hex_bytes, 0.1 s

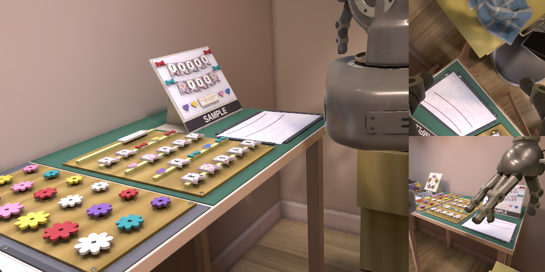R 374 144 1086, 0 100 -1, 26 -1 -97, 125, tips 0 -75 176, 30 125 157, 0 73 178, -30 125 157. Camera 321, -3 30 95, 100 9 0

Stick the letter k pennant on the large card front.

70977F80380B80E66244280086F8108007CD82680074D80F8007CD826
